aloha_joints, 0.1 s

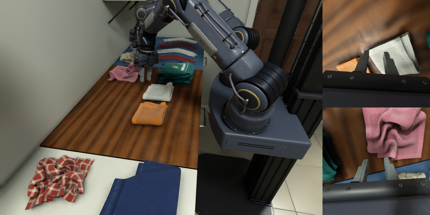R joints 38 51 50 73 -56 70 -67, 590 -313 910, 12 9 -99, 99 -11 11, 34. L joints -35 62 6 72 -35 68 22, 489 -81 892, 8 20 -98, -58 -79 -21, 32. Torso joints 503. Base. Camera 229 719 1349, 18 -78 -61, -98 -21 -3
[-0.615, 1.087, 0.103, 1.255, -0.618, 1.191, 0.381, 0.29, 0.656, 0.898, 0.876, 1.275, -0.982, 1.215, -1.166, 0.31, 0.503, 0.000, 0.000, 0.000]

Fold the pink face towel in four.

[-0.597, 1.103, 0.134, 1.223, -0.642, 1.165, 0.258, 0.29, 0.661, 0.907, 0.873, 1.274, -0.985, 1.199, -1.166, 0.31, 0.503, 0.000, 0.000, 0.000]
